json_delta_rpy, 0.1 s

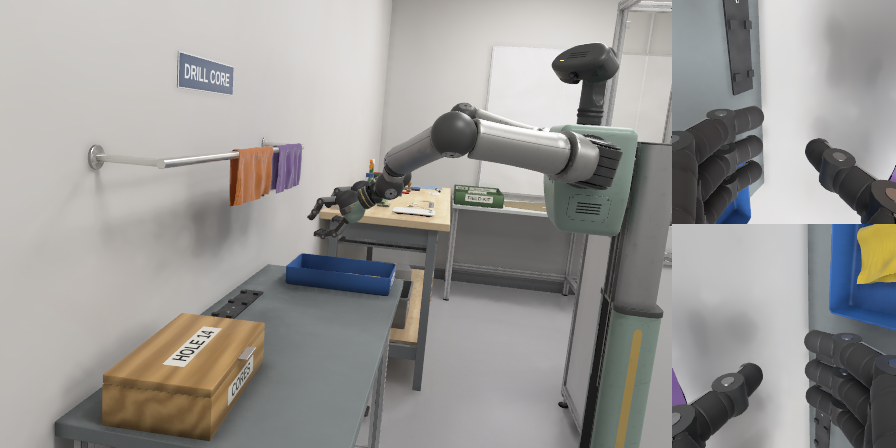R 755 -95 252, 83 7 -55, -55 -4 -83, 30, tips 0 -25 145, 23 23 146, 0 23 146, -23 23 146. L 750 117 244, 84 -4 -55, 55 -3 84, 30, tips 0 25 145, 23 -23 146, 0 -23 147, -23 -23 147. Base. Camera 330 1702 534, 22 -96 -17, -97 -24 7

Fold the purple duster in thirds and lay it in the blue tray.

{"right": {"position": {"x": 7.0, "y": -1.7, "z": 2.8}, "rotation": {"roll": 0.5, "pitch": -3.3, "yaw": 0.4}}, "left": {"position": {"x": 4.6, "y": -1.4, "z": 2.4}, "rotation": {"roll": 0.1, "pitch": -3.5, "yaw": -0.1}}}
